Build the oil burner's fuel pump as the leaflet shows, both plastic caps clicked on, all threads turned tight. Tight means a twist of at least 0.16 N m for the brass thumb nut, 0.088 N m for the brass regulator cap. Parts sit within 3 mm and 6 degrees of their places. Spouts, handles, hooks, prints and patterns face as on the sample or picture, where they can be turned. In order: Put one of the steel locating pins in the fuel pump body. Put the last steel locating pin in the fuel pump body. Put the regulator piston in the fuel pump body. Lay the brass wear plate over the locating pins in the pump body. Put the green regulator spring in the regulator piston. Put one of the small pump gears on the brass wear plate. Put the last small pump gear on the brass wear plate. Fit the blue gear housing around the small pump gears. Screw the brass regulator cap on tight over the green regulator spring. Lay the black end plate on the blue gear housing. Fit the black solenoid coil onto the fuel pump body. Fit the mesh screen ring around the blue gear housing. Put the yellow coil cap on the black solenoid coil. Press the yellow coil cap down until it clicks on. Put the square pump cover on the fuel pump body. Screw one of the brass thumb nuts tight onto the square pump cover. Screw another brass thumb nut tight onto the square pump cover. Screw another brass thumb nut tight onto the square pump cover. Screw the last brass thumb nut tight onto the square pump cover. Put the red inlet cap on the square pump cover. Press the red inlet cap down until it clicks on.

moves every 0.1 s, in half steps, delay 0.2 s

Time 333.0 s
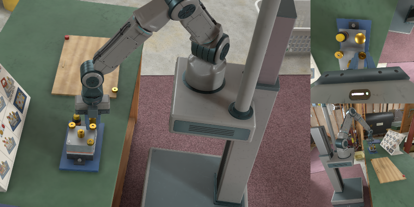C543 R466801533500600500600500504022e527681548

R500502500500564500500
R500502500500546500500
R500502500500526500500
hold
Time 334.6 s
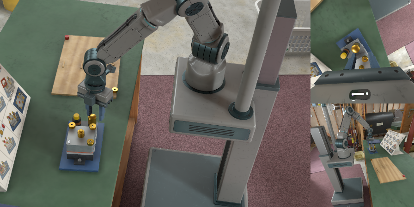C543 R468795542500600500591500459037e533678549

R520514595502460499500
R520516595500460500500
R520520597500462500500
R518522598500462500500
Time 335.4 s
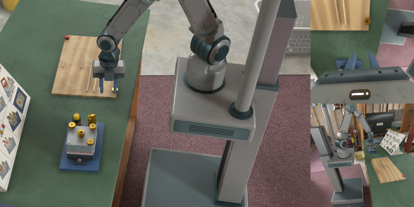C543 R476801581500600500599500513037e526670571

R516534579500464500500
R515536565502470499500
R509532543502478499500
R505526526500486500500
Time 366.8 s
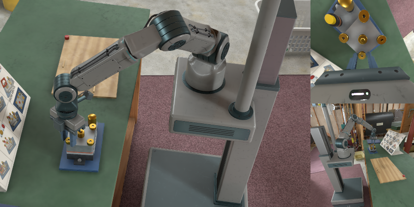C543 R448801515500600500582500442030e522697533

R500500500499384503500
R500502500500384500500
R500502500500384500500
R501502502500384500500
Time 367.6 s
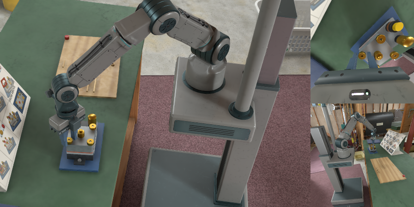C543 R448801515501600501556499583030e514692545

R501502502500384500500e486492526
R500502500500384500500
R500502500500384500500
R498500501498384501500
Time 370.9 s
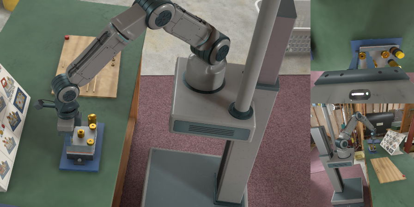C543 R448801515500600501506499600021e511691549

R500504500500604500500
R500504500500604500500
R500502500500596500500
R500502500500586500500
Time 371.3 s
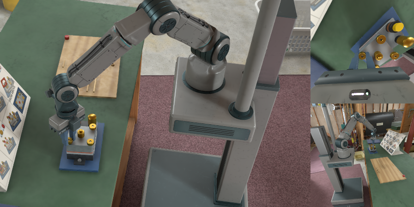C543 R448801515500600500571499571021e514692544

R499502498499566498500e515508477
R499502498499548498500
R499502498500528500500
hold
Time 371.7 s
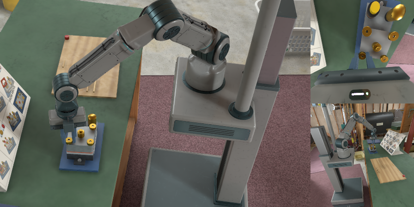C543 R448801515500600500598500521021e517694539

hold
R500502500500504500510
R500502500500504500507
R500500500
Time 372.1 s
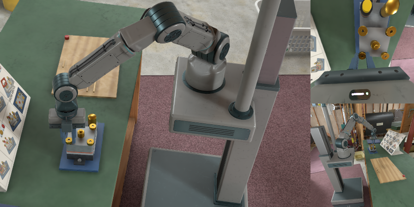C543 R448801515501600500599499510021e518694538

R500490500
R499476504500498500500
R498460524500494500500
R492452550500490500506
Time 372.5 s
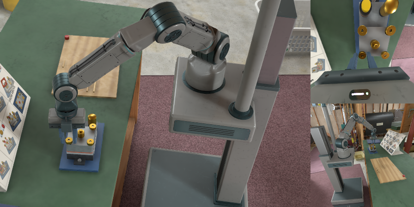C543 R448800515501600500600499509028e519694538

R486460579500486500500
R482474602500484500500
R482486615500482500500
R482492619500482500500
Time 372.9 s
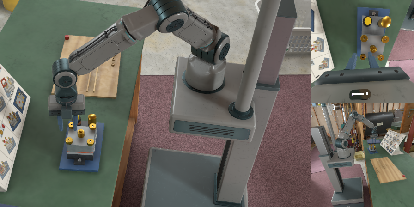C543 R447791524500600500599500515034e519688544

R482500619500482500500
R479504618500482500500
R479506618500482500500
R479508618502484499500
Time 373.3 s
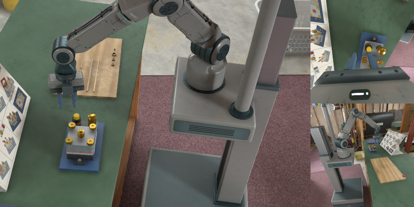C543 R443789548501600499596500527034e516682556

R481512618502484499500
R481514618501482502500
R481514618501482502500
R479512618500482500500
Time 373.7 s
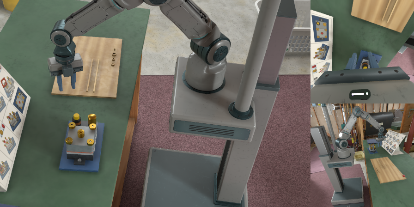C543 R439790572501600500592499539034e510681567

R479516618500482500500
R479518618500482500500
R483518617500484500500e468518554
R480518616500484500500e468520554
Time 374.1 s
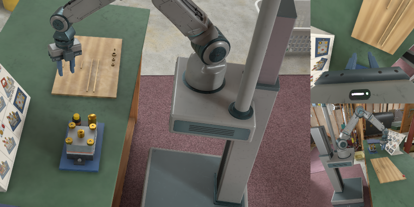C543 R435793596501600500586500550034e503682579

R481520618501482502500e470524558
R479520618501482502500e470526564
R481522618501482502500
R480522616500482500500
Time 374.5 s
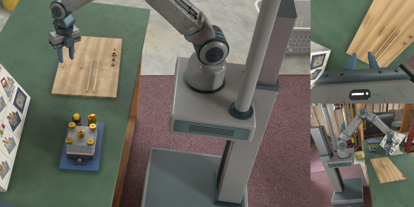C543 R431796620501600500579500561034e496687591

R480524616500482500500
R480524616500484500500
R480524616501484502500
R480526616501482502500
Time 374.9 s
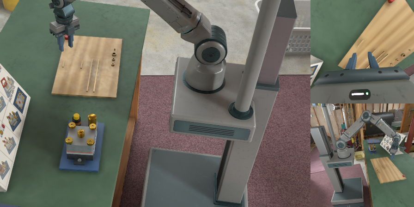C543 R427801643501600499571500570034e490694605

R482528615503482501500
R483530611503484501500
R484528597500486500500
R486524579500488500500
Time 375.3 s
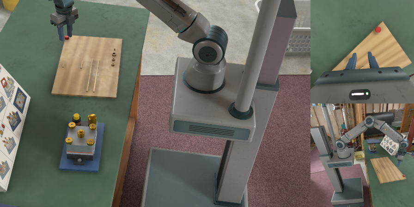C543 R424805667501600500562500579034e486705621

R490520555501490502500
R493516534501494502500
R497512516
R499508509
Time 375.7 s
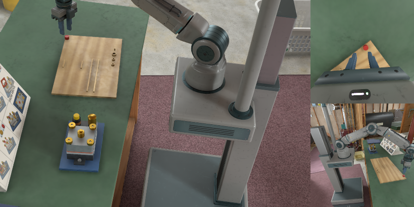C543 R421810684501600500555499584034e484717633

hold
hold
R500504500
hold
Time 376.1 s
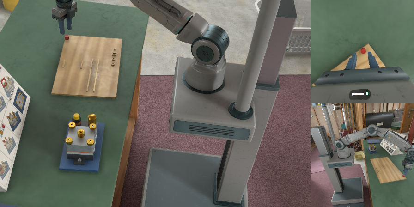C543 R421812686500600500554500584034e484720635

hold
hold
R503510501
R504522505
R504536505
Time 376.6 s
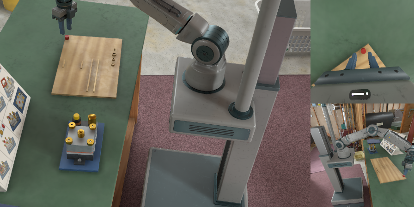C543 R421812686500600500554500584034e484720635

R501542504
R500536500
R500526500
R500514500
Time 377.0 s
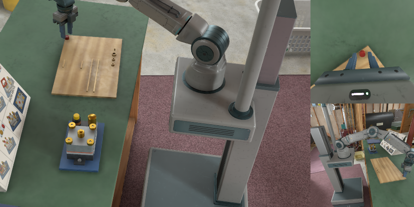C543 R421819687501600500554500584034e483723636

R500508500
hold
hold
hold
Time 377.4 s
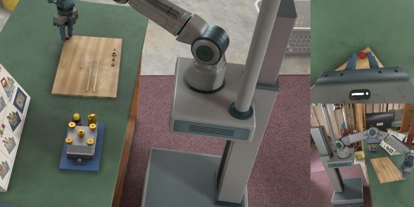C543 R421821687500600500554500584034e482725636

R500502500500500500497
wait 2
R500502500500500500497
hold
R500502500500500500497
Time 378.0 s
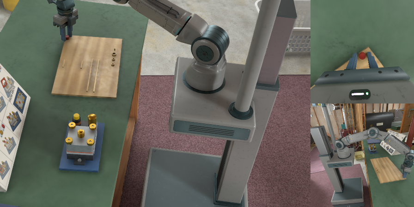C543 R421821687500600500554500584031e482725636

hold
R500502500500500500497
hold
R500502500500500500497
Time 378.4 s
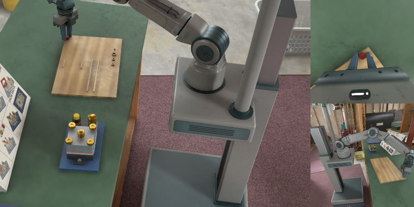C543 R421821687500600500554500584025e482725636

hold
R500502500500498500497
hold
R500502500500500500500
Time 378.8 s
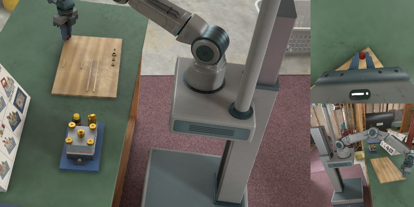C543 R421821687500600500554500584019e482725636

R500496500
R500484500
R504472488500498500500
R507470468500494500500
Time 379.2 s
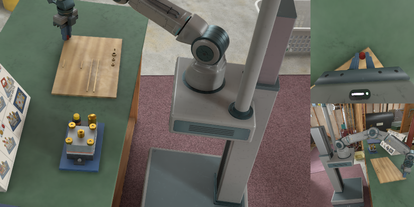C543 R421821687501600500553500584019e482725636

R514470440500488500500
R520472414500482500500
R525472398500480500500
R524474389500478500500e518424427
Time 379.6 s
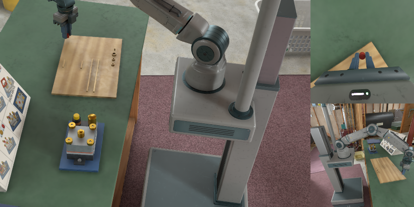C543 R422815681500600500550500587019e484716632

R524476389500478500500
R526478389500480500500
R526480389499480498500
R526480389499478498500
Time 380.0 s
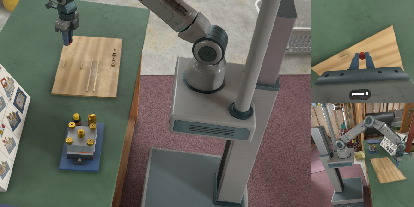C543 R427809659500600500536500593019e487701618

R526480389499478498500
R526480389500478500500
R526480389500480500500
R524482389500480500500
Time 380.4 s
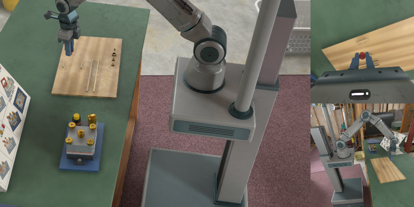C543 R432805637500600500522500598019e493690607

R526482389499478498500
R526484389499478498500
R525482387500478500500
R526484389500480500500
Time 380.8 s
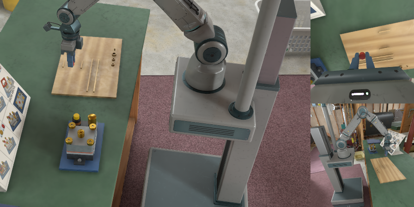C543 R437800614500600501507499600019e500683596

R526484389500480500500
R526486389499478498500
R523484387500478500500
R526486389500478500500
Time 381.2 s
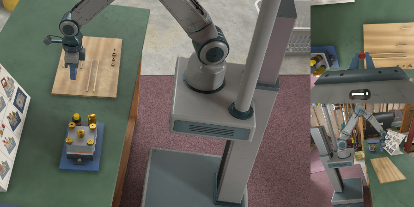C543 R442797591500600501493499600019e506678586

R526486389500478500500
R525486387499480498500
R525488387499480498500e524498455
R525490387500478500500
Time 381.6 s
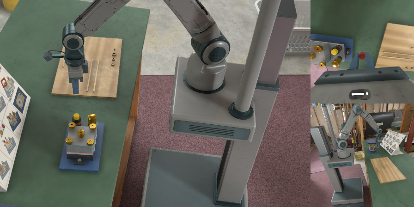C543 R447793568500600501477499597019e512676578

R526492389500478500500
R524492389498480501500
R523496398498482501500
R520500414500484500500
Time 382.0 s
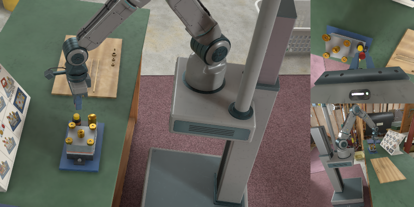C543 R452791545500600501463499593019e516676569

R515506437500486500500
R508510459
R504510477500496500500
R502508489500496500500
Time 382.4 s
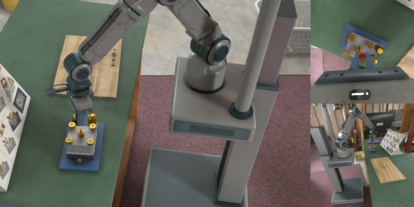C543 R456790527500600501452499588019e517679562

R501506496
R500504500
hold
hold
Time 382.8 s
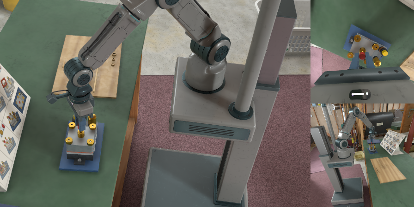C543 R457791524500600501450499586019e516680560

R501510502
R501516502
R501518502
R500516500
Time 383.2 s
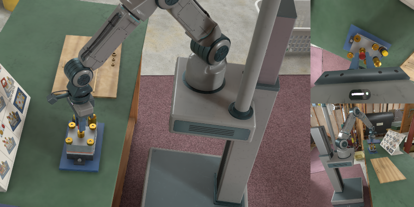C543 R457793524500600501450499586019e516680560

R500516500
R500516500
R500512500
hold
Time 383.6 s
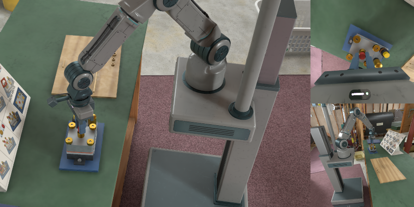C543 R457796524500600501450499586019e515681560

hold
R500502500500500500507
hold
hold
hold
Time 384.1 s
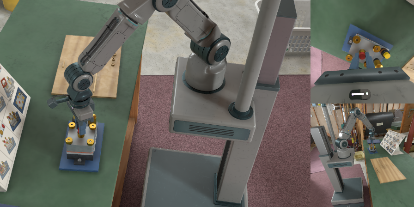C543 R457796524500600501450499586019e514682559

R501500502
R501494502
R500488500
R500486500
R500488500
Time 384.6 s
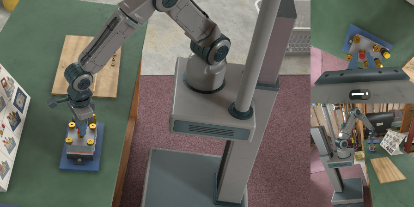C543 R457796524500600501450499586026e515681559

hold
R500498500
R500500500
R500500500500500500497
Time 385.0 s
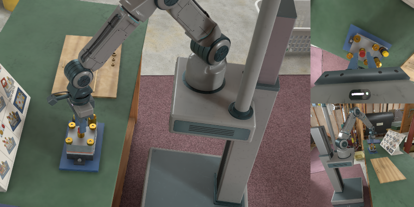C543 R457793524500600501450499586026e516680560

hold
R500502500500500500497
hold
R500502500500500500497
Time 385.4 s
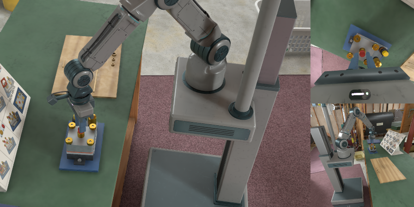C543 R457793524500600501450499586023e516680560

hold
R500502500500500500497
hold
R500502500500500500497
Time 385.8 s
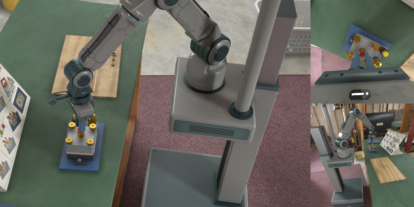C543 R457793524500600501450499586017e516680560

hold
R501502502500500500497
hold
R500502500498500501497
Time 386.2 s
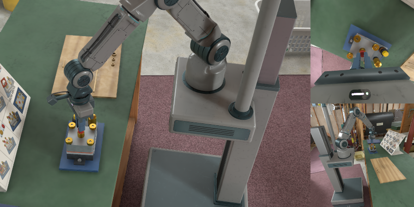C543 R457793524500600501450499587011e516680560

hold
R500504500
R501510502
R501516502
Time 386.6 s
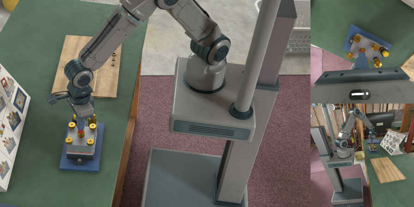C543 R457793524499600500450499586000e516680560

R503518501
R503524503
R503530503
R506536504
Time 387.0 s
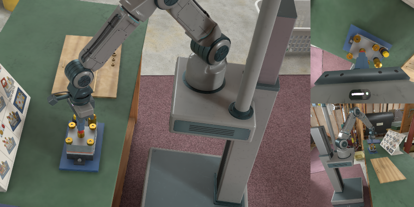C543 R457794524499600500450500586000e515680560

R506540504
R506544504
hold
hold
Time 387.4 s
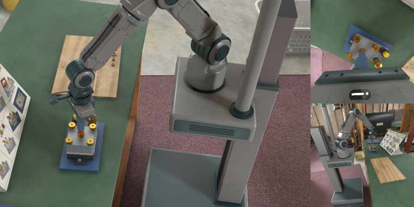C543 R457794524498600499450500586000e515680560

R506532504
R503522503
R503512501
R501502502
R500498500
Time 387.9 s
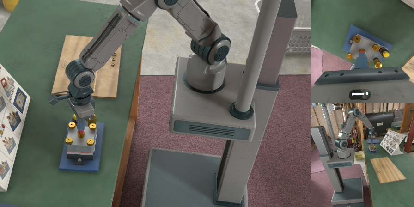C543 R457794524498600500450500586000e515680560

R500496500502500499528
hold
hold
hold
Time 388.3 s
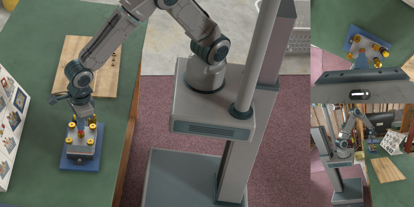C543 R457793524500600501450499587007e516680560

R500504500
R500508500
R500514500
R501516502
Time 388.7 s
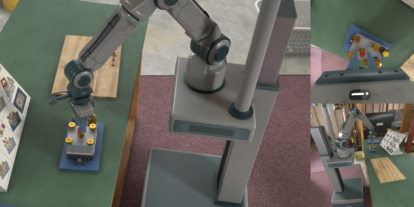C543 R457793524499600501450499587028e516680560

R501516502
hold
R500508500
hold
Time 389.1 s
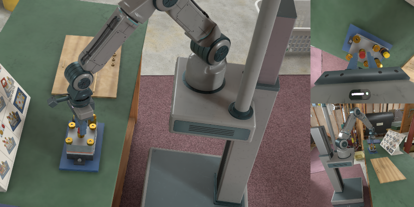C543 R457796524500600501450499586028e515681560

R500504500500500500497
hold
hold
hold
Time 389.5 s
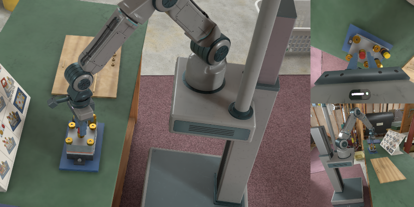C543 R457796524500600501450499586025e514682559

R500502500500500500497
hold
R500502500500500500497
hold
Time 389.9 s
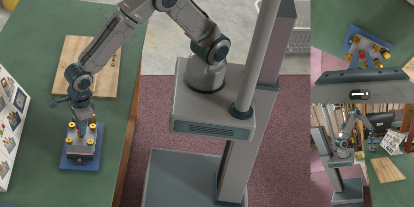C543 R457796524500600501450499586022e514682559

R500502500500500500497
hold
R500500500
R500498500
R500496500
hold
hold
R500496500498500501507
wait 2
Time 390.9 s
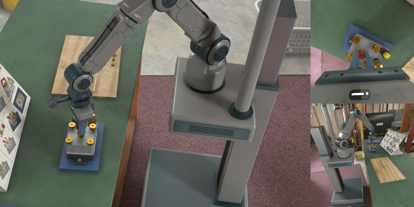C543 R457796524500600501450499587019e514682559

hold
R500498500
R503486501
R501466502
